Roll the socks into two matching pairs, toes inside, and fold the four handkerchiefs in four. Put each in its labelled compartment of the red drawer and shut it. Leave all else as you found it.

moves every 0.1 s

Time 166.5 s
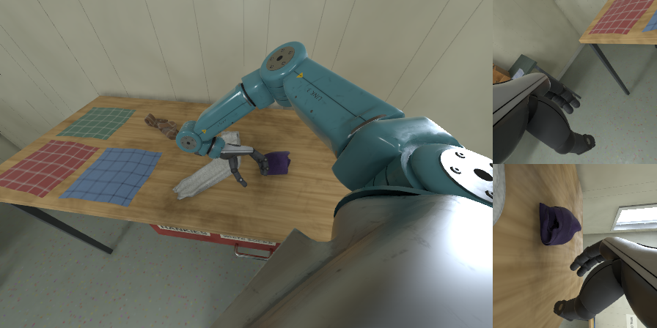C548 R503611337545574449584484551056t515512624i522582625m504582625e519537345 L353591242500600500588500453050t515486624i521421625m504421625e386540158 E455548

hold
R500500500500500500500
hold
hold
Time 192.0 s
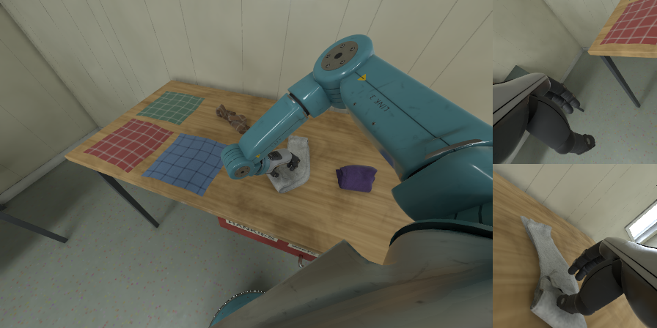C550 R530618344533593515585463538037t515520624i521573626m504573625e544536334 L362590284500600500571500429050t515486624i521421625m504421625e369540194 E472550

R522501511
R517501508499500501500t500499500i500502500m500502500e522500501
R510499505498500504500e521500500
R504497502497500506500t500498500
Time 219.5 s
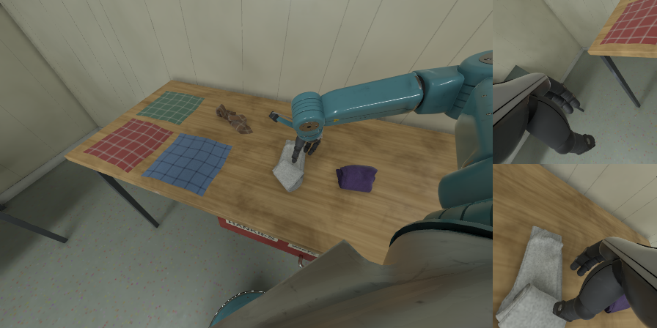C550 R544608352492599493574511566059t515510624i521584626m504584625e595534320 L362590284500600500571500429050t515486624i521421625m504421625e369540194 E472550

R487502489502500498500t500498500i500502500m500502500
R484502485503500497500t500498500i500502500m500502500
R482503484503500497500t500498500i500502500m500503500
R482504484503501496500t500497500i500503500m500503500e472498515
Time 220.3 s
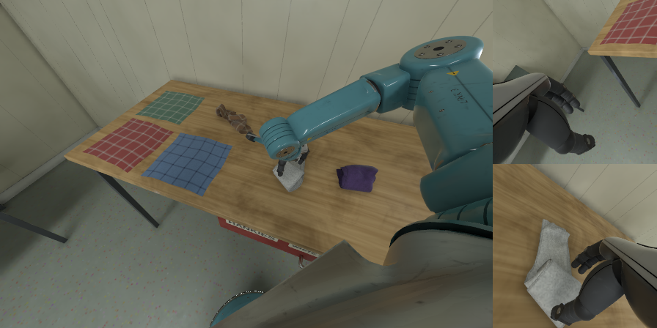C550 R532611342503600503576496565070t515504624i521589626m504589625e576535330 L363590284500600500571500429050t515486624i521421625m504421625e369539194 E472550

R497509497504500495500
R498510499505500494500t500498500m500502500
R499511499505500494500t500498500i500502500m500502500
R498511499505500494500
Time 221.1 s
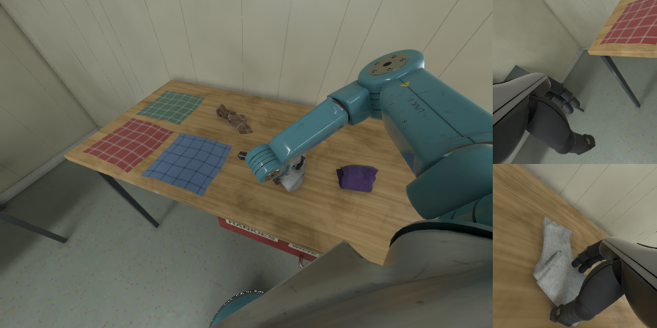C550 R531620341513598511575482564072t515503624i521591626m504591625e565541333 L363590284500600500571500429050t515486624i521421625m504421625e369539193 E472550

R501508501497500504500t500510500i499496500m500497500
Rt500501500i500498500m500499500
Rt500498500
R500500500
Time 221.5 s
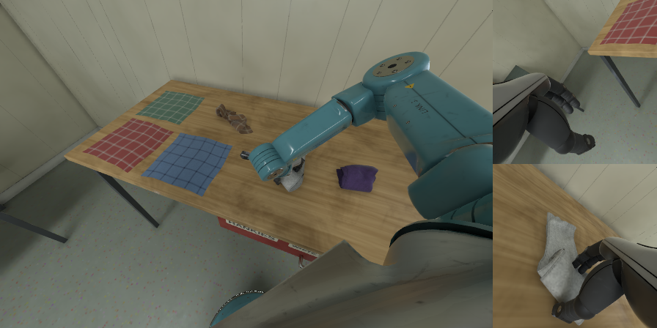C550 R531622341510599509575487564067t515507624i521589625m504589625e567541333 L363590284500600500571500429050t515486624i521421625m504421625e369539193 E472550

hold
Rt500501500i500499500m500499500
Rt500501500
R500501499t500502500i500497500m500497500
R500501499499500501500t500506500i500496500m500498500
R499501500t500503500i500498500m500498500
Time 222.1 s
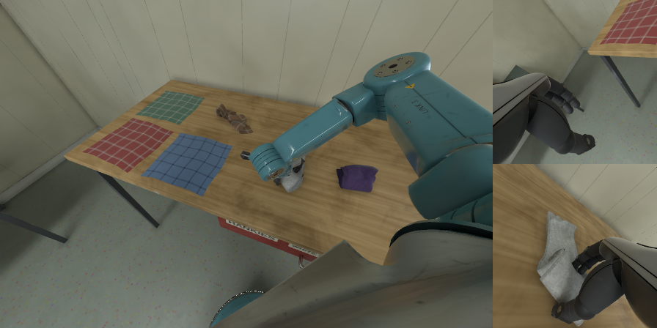C550 R531622341509599508575488564063t515509624i521586625m504587625e568541332 L363590284500600500571500429050t515486624i521421625m504421625e369539193 E472550

R499501500t500505500i500496500m500498500
R499501499499500501500t500513500i500490500m500494500
Rt500502500i500496500m500496500
Rt500511499i500493500m500495500
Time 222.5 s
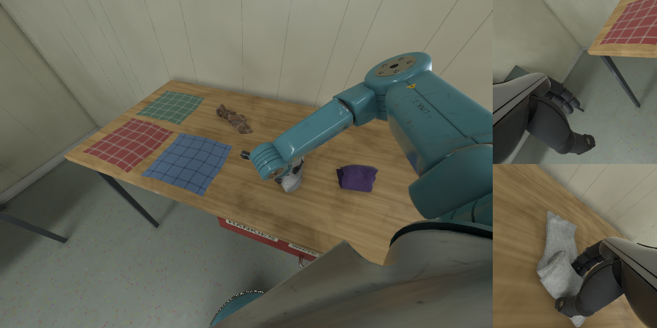C550 R531622341508599507576489565051t515516624i521581625m504583625e568541332 L363590284500600500571500429050t515486624i521421625m504421625e369539194 E472550

R499501500499500501500t501523495i499484498m500491499
Rt503534491i499477496m500487498
R500501499i500480495m500487497
R500501499t501512496i500488497m500492499
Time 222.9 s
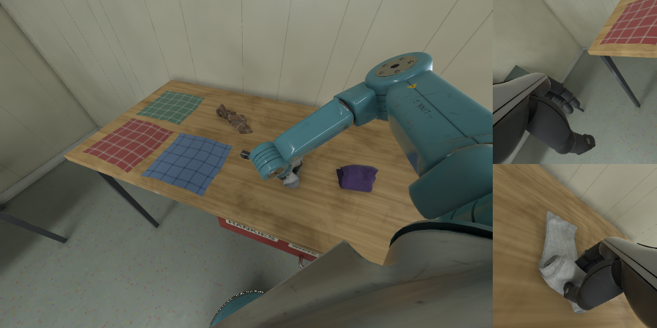C550 R531622341508600507576490565013t517540620i521565623m504570623e568541332 L363590284500600500571500429050t515486624i521421625m504421625e369539193 E472550

R499501499499500501500t500502500i500495499m500497500
Rt499492503i500500501m500500501
Rt499485504i500505502m500501502
Rt499491503m500500501
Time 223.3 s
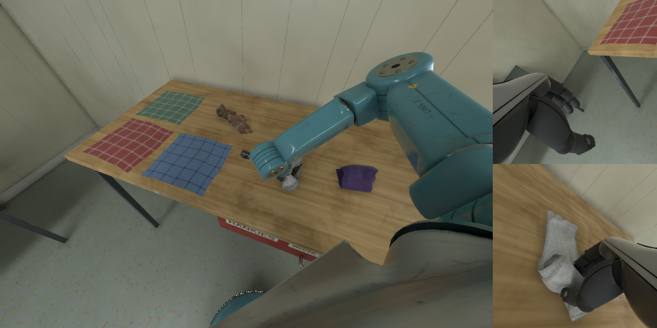C550 R530622340507600506576491565025t515529623i521568625m504570625e569541332 L363590284500600500571500429050t515486624i521421625m504421625e369539194 E472550

R500500500t499493502i500501501m500498501
Rt500500501i500498500
R499500500t500505499i500497499m500499500
Rt501517496i500490498m500496499
Rt502525492i500485496m501493498
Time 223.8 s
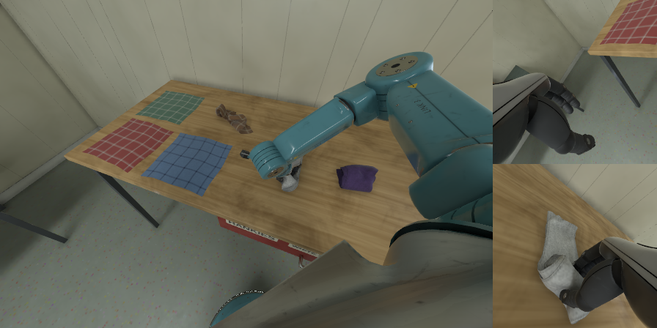C550 R530622340507600506576491565020t515532623i521566625m504568625e568541332 L363590284500600500571500429050t515486624i521421625m504421625e369539193 E472550

Rt502519493
R500501499t501511496i499491497
Rt501506499i499495499m500497500
Rt500502500i499497499m500498500
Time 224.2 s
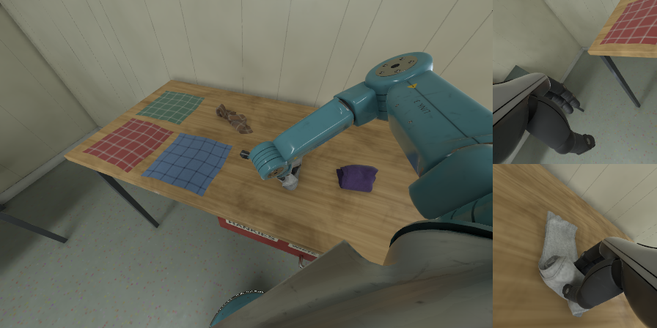C550 R530622340507600506576491565014t515536623i521563625m505566625e568541332 L363590284500600500571500429050t515486624i521421625m504421625e369539194 E472550

Rt500501500i500498500
hold
Rt501500500i500498500m500499500
Ri500498500
Rt500500501i500499500
hold
R501500501499500501500t500501500
Rt500499500i500500499
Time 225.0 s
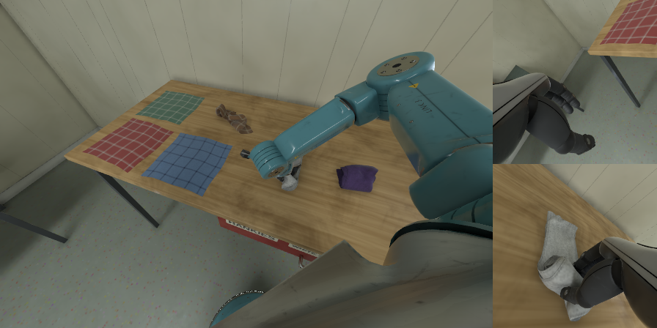C550 R530622340506600505576492565017t515533624i521563625m504566625e569541332 L363590284500600500571500429050t515486624i521421625m504421625e369539194 E472550

R501499501t500501500i500501500
R501499501t500499500i500499501m500496501
R501499501500500501500t500505499i500498500m500499500
Rt501511497i500494498m500498499
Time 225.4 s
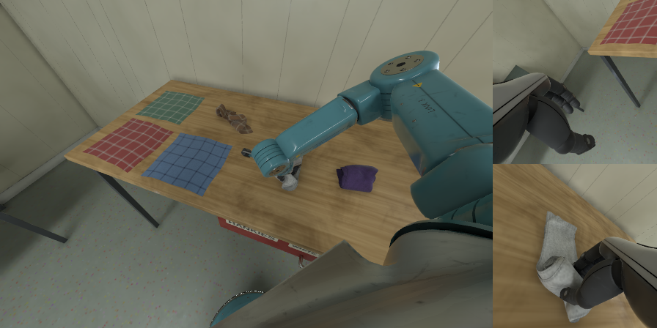C550 R531621341505600505576493565016t515532624i521563625m504564625e570541332 L363590284500600500571500429050t515486624i521421625m504421625e369539193 E472550

Rt501514496i500493497m500497498
Rt500508498i500496499m500498499
hold
Rt500505499
R500499500498499502500t500504499i500497499m500499500
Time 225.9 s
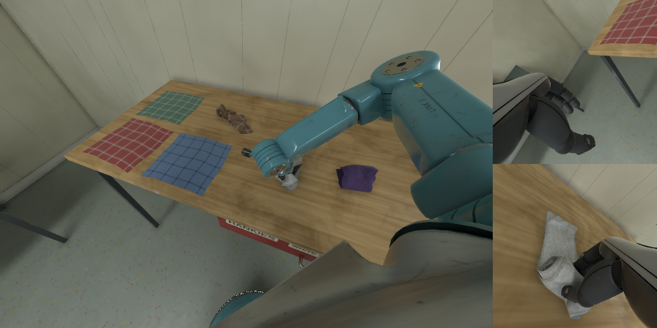C550 R530621340505600505576493565013t515535624i521562625m504564625e570540332 L363590284500600500571500429050t515486624i521421625m504421625e369539193 E472550

R501497501495498505500t500503499i500498499
R501495501493498507500t500502499i500499500
R501494501492498508500t500501500m500499500
R501494501492498509500i500499500
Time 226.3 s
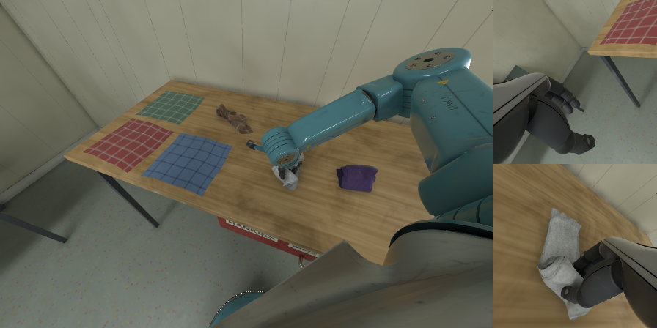C550 R530619340494600494574508567015t515534624i521563625m504565625e578538329 L363590284500600500571500429050t515486624i521421625m504421625e369539193 E472550

R501494501491498510500
R501494501490498510500
R502494502490497510500
R502495502490497511500
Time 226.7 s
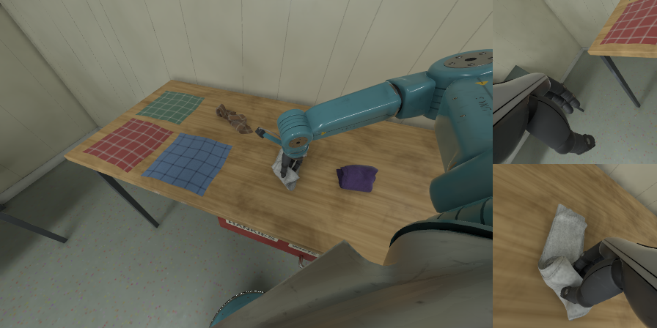C550 R531617340480596480568528567015t515534625i521563625m504564625e588537324 L363590284500600500571500429050t515486624i521421625m504421625e369539193 E472550

R502495502489496511500
R502496503488496510500t500502500e516496489
R501496503488496510500i500499500
R502496503488496510500
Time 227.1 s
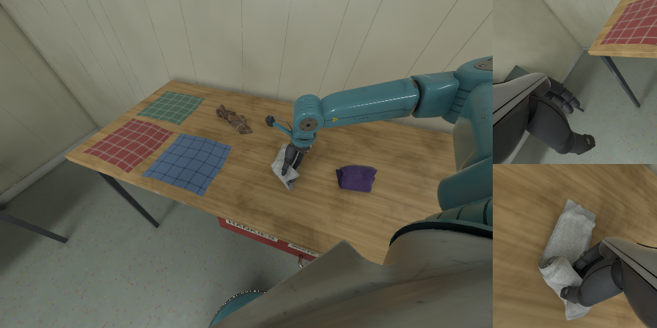C550 R530615341468587462559550564016t515533625i521563625m504564625e596536320 L362591284500600500571500429050t515486624i521421625m504421625e369540194 E472550

R503497503488495511500t500502499
R503497504488495511500
R503498504488495510500
R502499504488495510500
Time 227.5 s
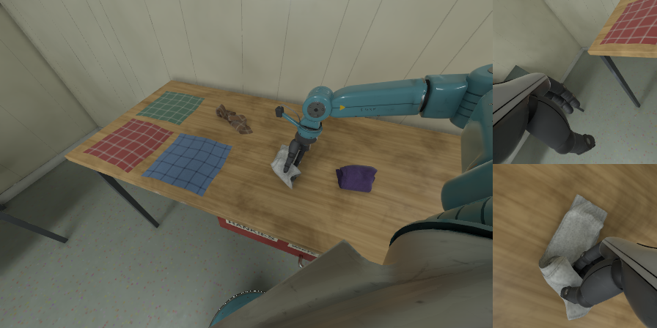C550 R531614342459573445545569557015t515534625i521563626m504564625e599538317 L362591284500600500571500429050t515486624i521421625m504421625e369540194 E472550

R502500504488495510500
R502502504488495509500
R502502504488494508500
R502503504488494508500
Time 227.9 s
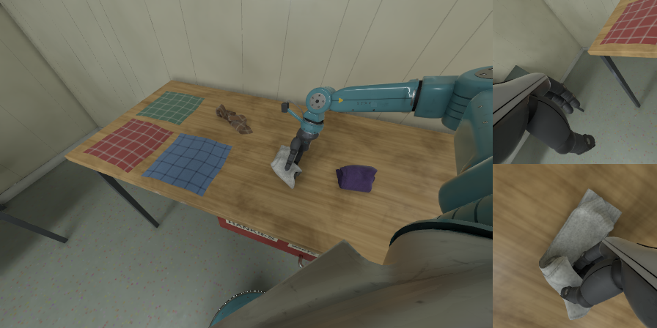C550 R532613343455556430530583546015t515534624i521563626m504564625e598539318 L362591284500600500571500429050t515486624i521421625m504421625e369540194 E472550

R502504505488494507500
R502504505489494507500
R503505505489494506500
R504505506490494506500
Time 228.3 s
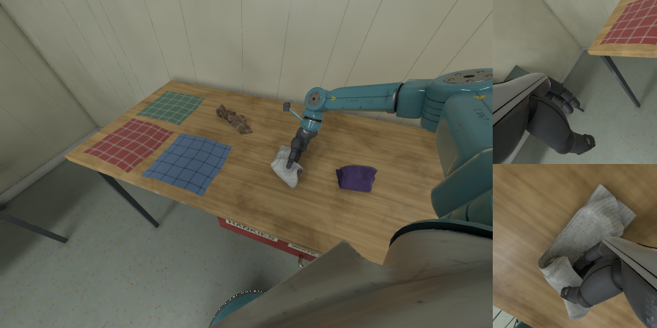C550 R533615345457538418518592534015t515534624i521563626m504564625e592543322 L362591284500600500571500429050t515486624i521421625m504421625e369540194 E472550

R504506507491494505500
R505508508492494504500
R505509509493494503500
R504507507496496501500
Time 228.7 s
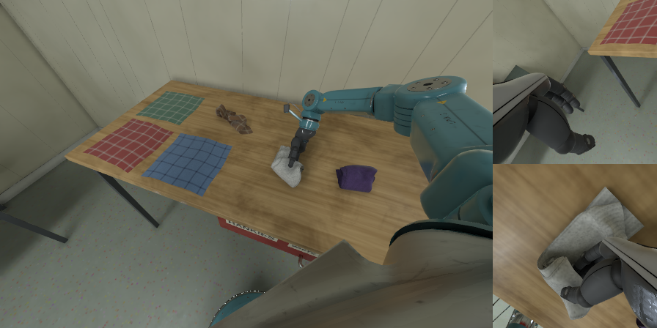C550 R535617348462526411510597524015t515534624i521563626m504563625e583548327 L362591284500600500571500429050t515486624i521421625m504421625e369540194 E472550

R502503503499498500500
hold
hold
hold
hold
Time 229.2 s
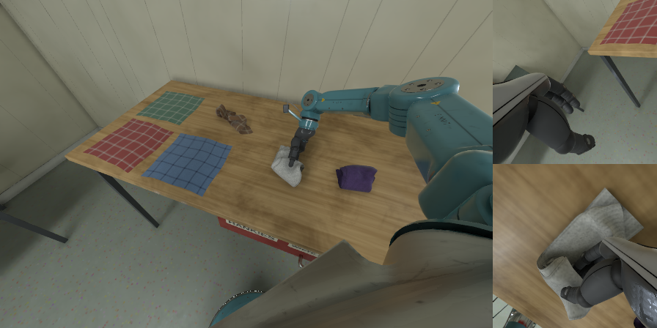C550 R536617348463526411510597524014t515533625i521563626m504562625e581549327 L362591284500600500571500429050t515486624i521421625m504421625e369540194 E472550

R502499502503500499500
R502496504506500498500t500499500
R502496505507500497500t500495500i500502500m500503500
R502497504508500496500t500496500i500501500m500501500
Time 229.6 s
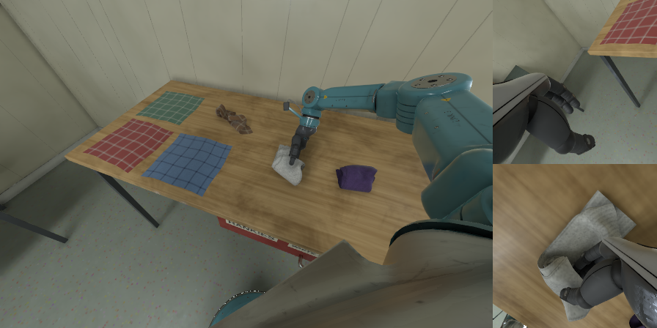C550 R536617350465535413513594532019t515530625i521564626m504565625e583546327 L362591284500600500571500429050t515486624i521421625m504421625e369540194 E472550

R502498503509500496500t500494500i500504500m500503500
R501498503509500497500t500497500i500502500m500501500
R501499503510500496500t500497500i500503500m500503500e509489496
R501499504511501496500
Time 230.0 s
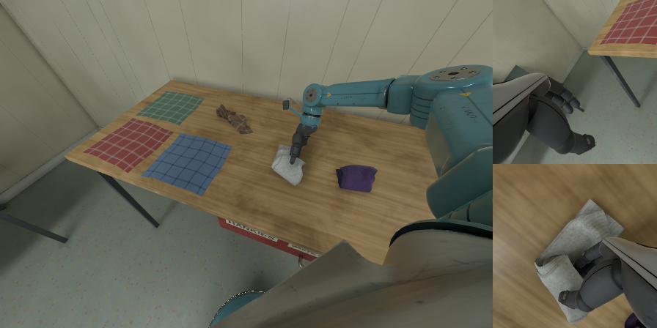C550 R537616351467549419518587545026t515526625i522568626m504567625e587542325 L362590284500600500571500429050t515486624i521421625m504421625e369539194 E472550

R501498503511500496500t500498500i500502500m500502500
R501498503511500496500m500502500
R501498502511500495500t500498500i500501500
R501499502512500495500t500498500i500501500m500502500
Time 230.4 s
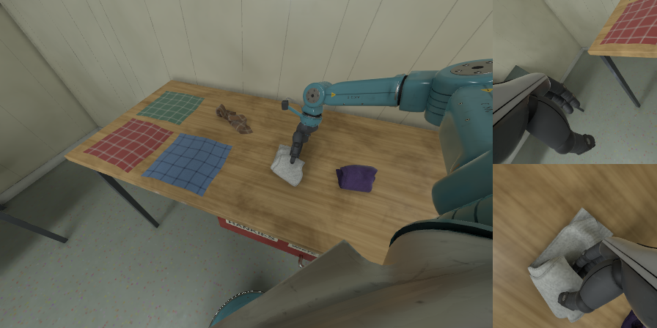C550 R538616353471564429524577559030t515524625i522569626m504570625e592539322 L362590284500600500571500429050t515486624i521421625m504421625e369539194 E472550

R501499502512500495500i500502500
R501499502512500495500t500498500m500502500
R501500501512500495500
R501500501512500495500t500498500i500501500
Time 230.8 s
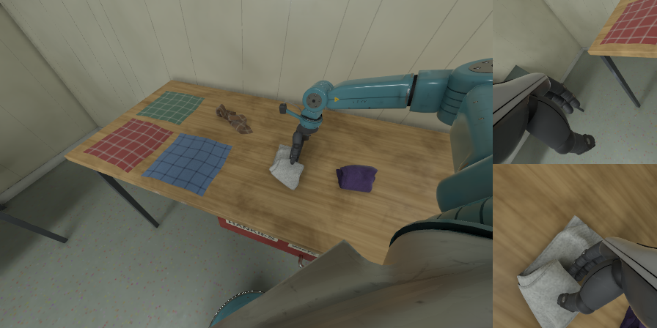C550 R538617354476577441529563572034t515523625i522571626m504572625e595538320 L362590284500600500571500429050t515486624i521421625m504421625e369539194 E472550

R500500501512500495500
R500500502512500495500i500501500m500501500
R501501502512500495500
R501501502512500495500t500499500i500501500m500501500
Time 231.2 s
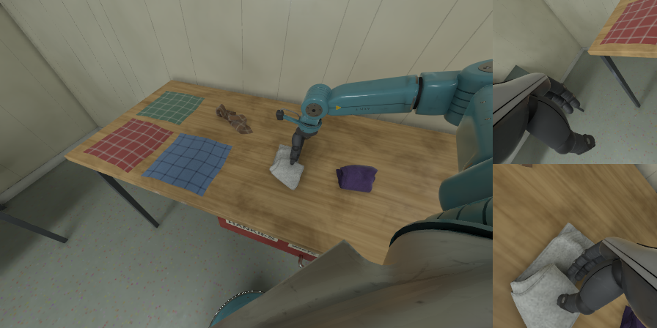C550 R539617356482588456534547582036t515522625i522572626m504572625e597537319 L362590284500600500571500429050t515486624i521421625m504421625e369539194 E472550

R500501501512500496500
R500502501511500496500m500501500
R500502500511500496500
R500501500511500496500t501499500i499501500
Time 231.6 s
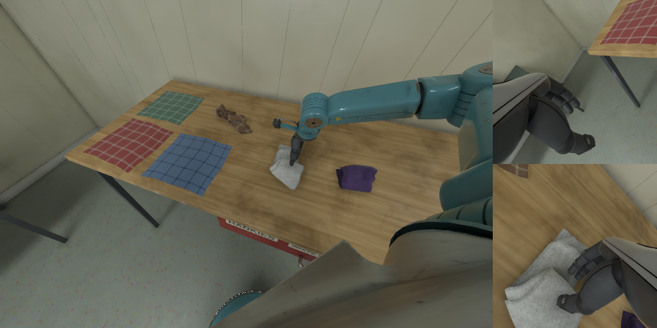C550 R539618356488595472536530588037t515521625i522573626m504573625e598537318 L362590284500600500571500429050t515486624i521421625m504421625e369539194 E472550

R500500499510500496500
R500499499509500496500t500498500i500502500m500502500e497498502
R500494499508500496500t500494500i500506500m500506500
R499486499506500497500t500498500i500502500m500502500
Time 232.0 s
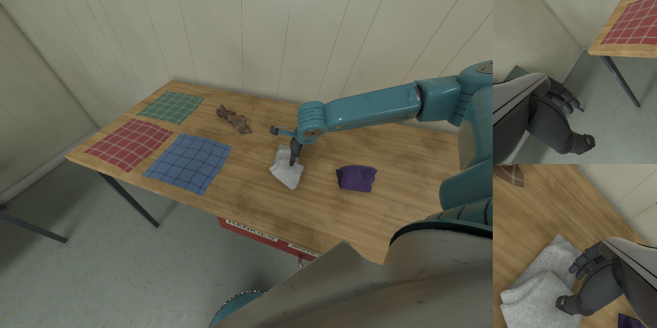C550 R539616357494599485537517591044t515517625i521577626m504577625e597537318 L362591284500600500571500429050t515486624i521421625m504421625e369540194 E472550

R500479499505500498500t500494500i500506500m500505500
R500476499505500498500t500493500i500506500m500506500
R500484499
hold
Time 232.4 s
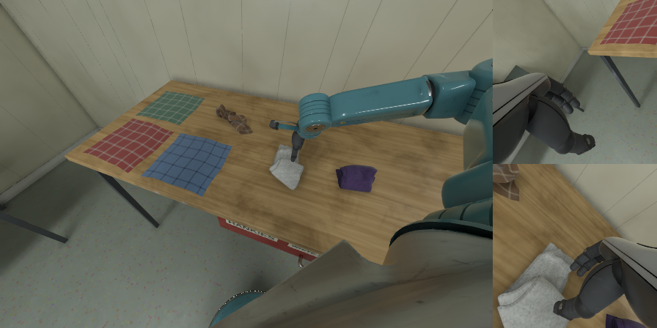C550 R539609357496599490538511592057t515511625i521583626m504583625e599535317 L362591284500600500571500429050t515486624i521421625m504421625e369540194 E472550

R500500500
R500500500
R500500499t500498500i500502500m500502500
R497500495501501500500
R493501489502502499500i500502500m500502500
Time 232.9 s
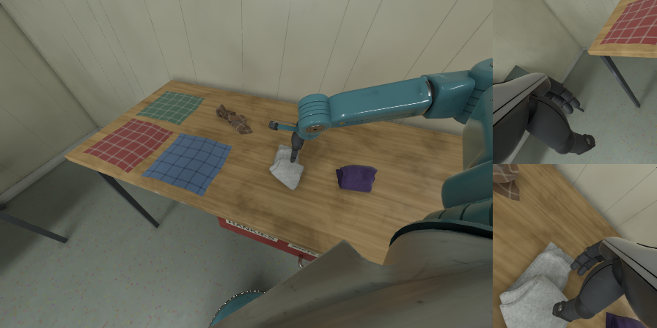C550 R538609355496600491539510592061t515509625i521584626m504585625e598535317 L362591284500600500571500429050t515486624i521421625m504421625e369540194 E472550

R491502486503502498500t500497500i500503500m500503500
R491503485503503498500i500503500m500503500
R491504485503503498500t500495500i500505500m500505500
R491504485504503498500t500497500i500503500m500503500
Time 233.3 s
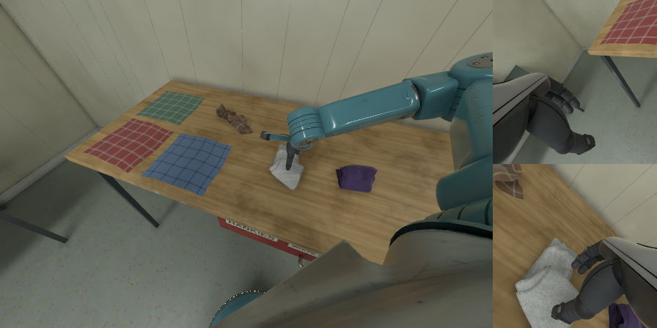C550 R535610349499600496543504590069t515505625i521589626m504589625e594536321 L362591284500600500571500429050t515486624i521421625m504421625e369540194 E472550

R492505486504503498500t500494500i500505500m500505500e482498511
R493506488504503498500t500496500m500503500e483501510
R494506491504503498500t500494500i500506500m500506500e484504509
R496507494505503498500i500504500m500504500e487506508
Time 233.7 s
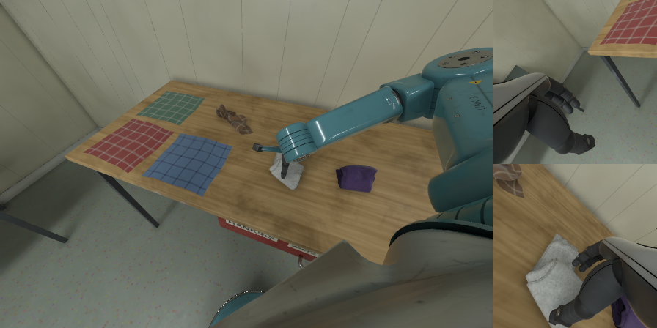C550 R532612345501600503547497588080t515499625i521595626m504594625e587537325 L362591284500600500571500429050t515486624i521421625m504421625e369539194 E472550

R498509497505502498500m500503500e487505507
R499509498505500497500t500498500i500501500m500502500
R499510498504500497500
R499511499504500498500i500502500
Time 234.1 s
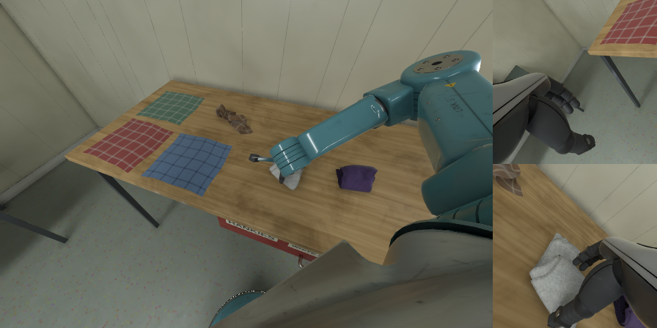C550 R532617344505599509547489587085t515496625i521597626m504597625e581539328 L362590284500600500571500429050t515486624i521421625m504421625e369540194 E472550

R500511500504500498500i500500499
R500511499t500502500i500499500m500498500
R500511500500500500500t501504500
R501510501499500501500t501515501i500492501m500494500
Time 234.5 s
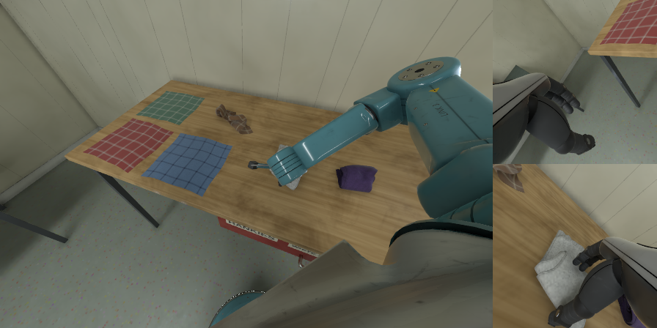C550 R532621344506599512547487587081t515499625i521596626m504595625e579542329 L362590284500600500571500429050t515486624i521421625m504421625e369539194 E472550

R501506502t500501500i500499500m500499500
Rt500509501i500493501m500495500
Rt500493499i500503499m500502500
Rt500495499i500502499
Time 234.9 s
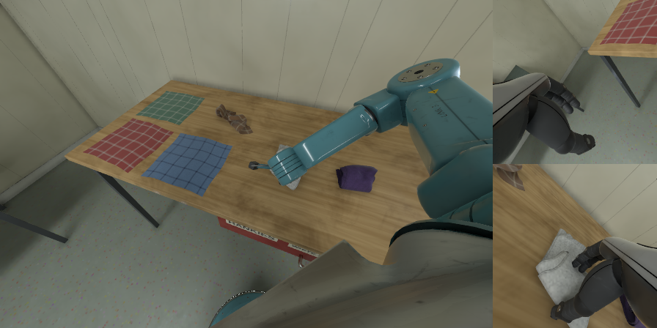C550 R532622345506599512547487587074t515504625i521592626m504593625e579543329 L362590284500600500571500429050t515486624i521421625m504421625e369540194 E472550

Ri500504499
Ri500501500m500499500
Rt500502500i500498500
R500500499499500500500t500507501i500494501m500497500
Rt500502500i500499500m500499500
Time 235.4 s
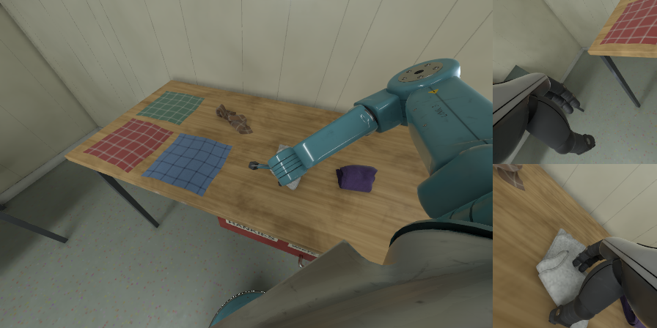C550 R532622344506599511547487587076t515502625i521593626m504593625e579542329 L362590284500600500571500429050t515486624i521421625m504421625e369539194 E472550

R499501500t500509501i500494501m500496500
R499501500499500501500t500499500i500499500m500497500
Rt500506500i500496500
R500501499t501516499i500489500m500494500
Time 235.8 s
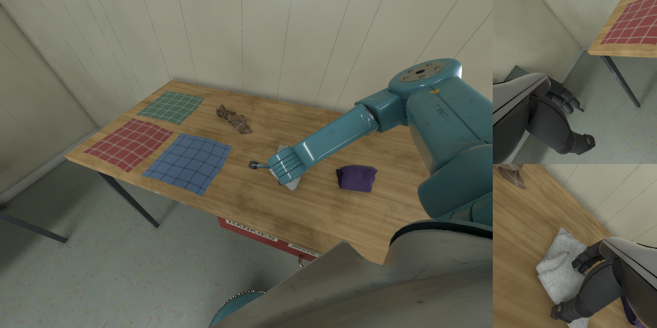C550 R531622344505599510547489587069t515506625i521590626m504590625e579542329 L362590284500600500571500429050t515486624i521421625m504421625e369539194 E472550

R500501499499500500500t502533495i499479499m500489499
R500501499t502537491i499474496m500484498
R500501499499500501500t502528491i499477495m500483497
R499501499t501511496i500489497m500490499
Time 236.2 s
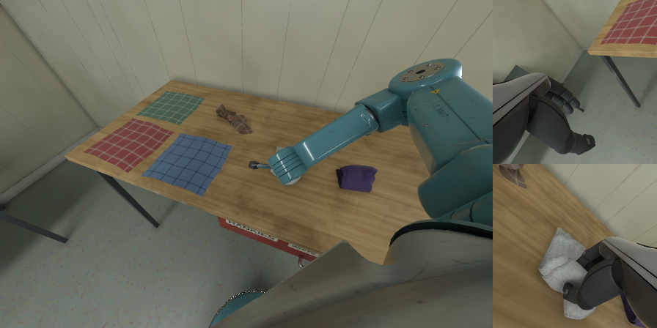C550 R531623344505599509547490588015t517540619i520567624m504574624e579542329 L362590284500600500571500429050t515486624i521421625m504421625e369540194 E472550

R499500499t500495502i500497500m500496501
R499500498t498480505i501507501m500504502
Ri501506501m500502501
R499501498t499484503i501506501m500501501
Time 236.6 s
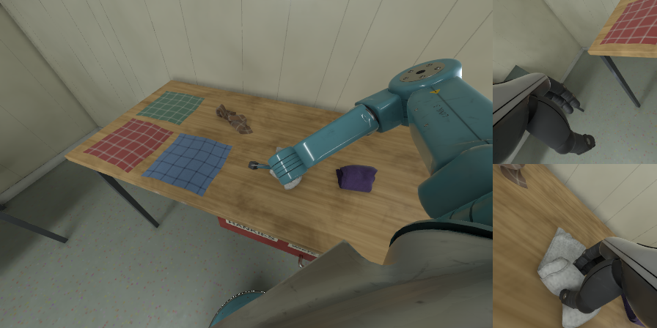C550 R531622343504600509547490588032t515525624i521572625m504574625e579543329 L362590284500600500571500429050t515486624i521421625m504421625e369540194 E472550

Rt500497501m500500501
R499500498t500502500
Rt501513498i500494499m500497499
R499501499t502524494i499486497m500492498
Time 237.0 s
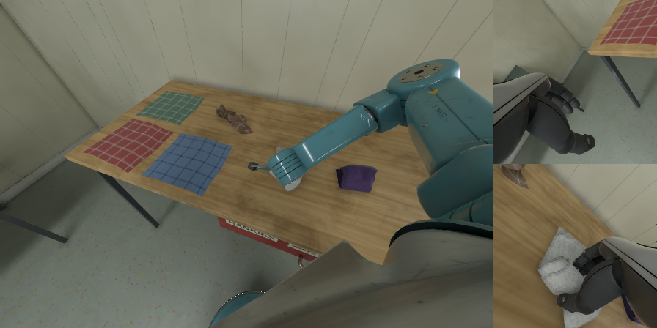C550 R531622342504600509547490588034t515524624i521573625m504574626e579543329 L362590284500600500571500429050t515486624i521421625m504421625e369540194 E472550

R499501499t503534487i499478494m500488496
Rt503531486i499479493m500488496
R500500499t502520491i499484495
Rt502514495i499488497m501494499
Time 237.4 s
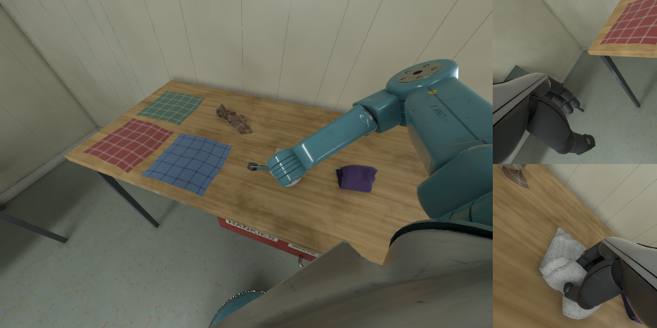C550 R530622342504600509547490588011t516539621i520564624m504567623e578543329 L362590284500600500571500429050t515486624i521421625m504421625e369540194 E472550

Rt501510497i500491498
Rt501505499i500494499m500497500
Rt500504499i500495499
R500500501t500501500i500496500m500497500
R501499502499500500500t499494502i500503501m500498501
R501499503498500501500t500499501i501500500m501500500
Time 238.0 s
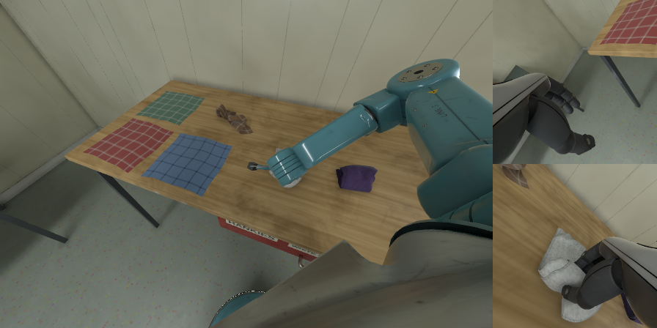C550 R531622342504600508547491588016t516534623i521565625m504566625e579542329 L362590284500600500571500429050t515486624i521421625m504421625e369539194 E472550

R501499503498500501500t500509498i500494498m500497499
Rt501518494i500489497m500495498
Rt501515495
Rt501511496i499492498m500496499
Rt501509497i499494498
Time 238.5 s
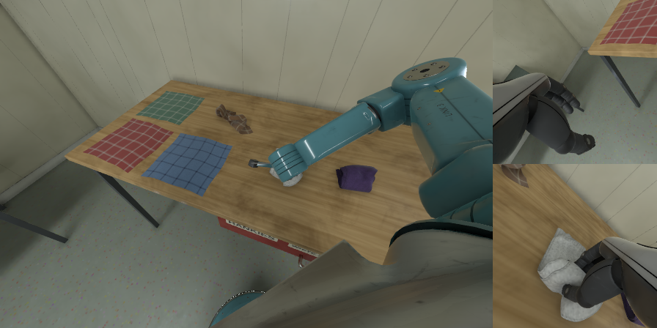C550 R531622343504600506547493588012t516537623i521563625m504566625e580542329 L362590284500600500571500429050t515486624i521421625m504421625e369539194 E472550

R500499500499500501500t501506498i500495499m500497499
R500498500496500502500i500496499m500498499
R500496501493499503500t500504499i500497499
R500495501491498505500t500504499
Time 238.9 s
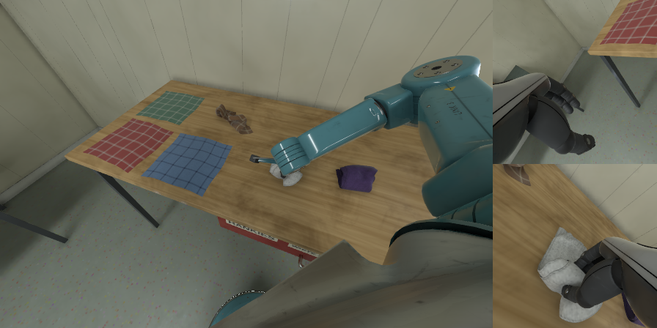C550 R531621343500600499547501588014t516536623i521564625m504566625e583541327 L362590284500600500571500429050t515486624i521421625m504421625e369539194 E472550

R501495501490499505500
R501495501490499505500t500504499i500497500
R501495501489499506500
R501495502488498506500
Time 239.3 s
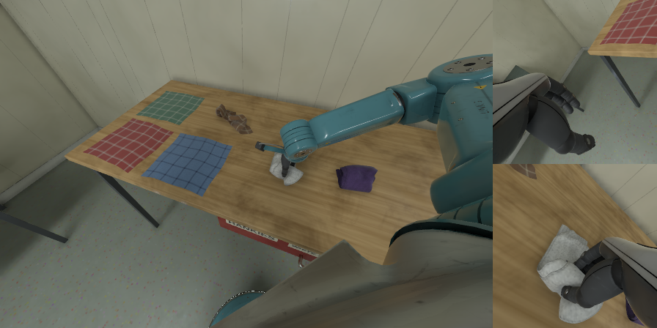C550 R531619343492598483544518588015t516535624i521564625m504565625e590538324 L362590284500600500571500429050t515486624i521421625m504421625e369539194 E472550

R501495502487498506500
R501495502487498506500t500503499i500498499m500499500
R501495503486498507500t500502499i500499499
R501496503486498507500t500501500
